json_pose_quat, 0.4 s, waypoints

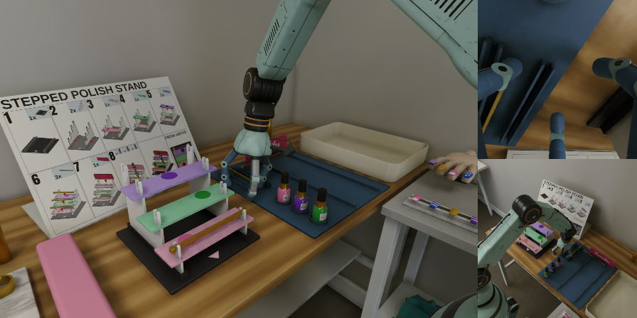R 496 7 29, -2 17 -99, -12 98 17, 79, tips 0 -48 146, 41 24 147, -41 24 147. Base. Camera -47 385 393, 77 -50 -40, -54 -84 1
{"arm": {"position": [0.496, 0.007, 0.029], "rotation": [0.005, 0.059, -0.995, -0.086], "gripper": 0.079, "thumb": [0.000, -0.048, 0.146], "index": [0.041, 0.024, 0.147], "middle": [-0.041, 0.024, 0.147]}, "base": [0.000, 0.000, 0.000]}

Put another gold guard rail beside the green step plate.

{"arm": {"position": [0.545, 0.013, 0.029], "rotation": [0.004, 0.059, -0.995, -0.086], "gripper": 0.080, "index": [0.042, 0.024, 0.146], "middle": [-0.042, 0.024, 0.147]}}
